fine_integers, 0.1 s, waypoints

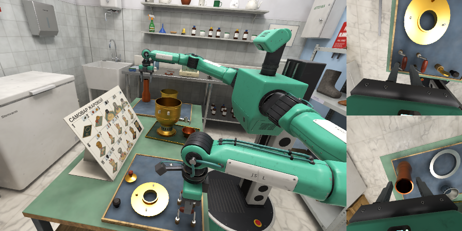R 754 -463 191, 0 0 -100, -98 19 0, 66. L 477 529 84, 0 -1 -100, -13 -99 1, 30. Base. Camera 557 852 541, -3 -90 -44, -100 0 8
75432,-46271,19133,-19976,24244,6,6552,47698,52930,8433,31289,-2020,-7,2959,0,0,0

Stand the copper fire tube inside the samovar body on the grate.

75397,-46341,18922,-19953,24224,-65,2552,47757,52850,8438,31316,-2092,-82,2959,-20,-65,0
